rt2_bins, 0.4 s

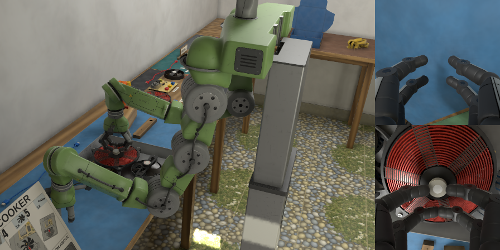R 494 -89 62, -1 -2 -100, 97 25 -2, 21, tips 19 -17 131, 18 19 131, -18 6 130, -18 -5 131. L 475 309 45, 20 -21 -96, -61 74 -29, 30, tips 19 23 147, 18 -23 147, -18 -23 146, -18 23 147. Base. Camera -193 1188 925, 27 -85 -46, -94 -33 6

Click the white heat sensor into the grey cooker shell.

0 128 128 123 128 129 128 243 128 128 128 128 129 129 128 128 128 128 128 128 128 128 128 128 128 128 195 128 128 128 128 128 128 128 128 128 128 128 128 128 128 128
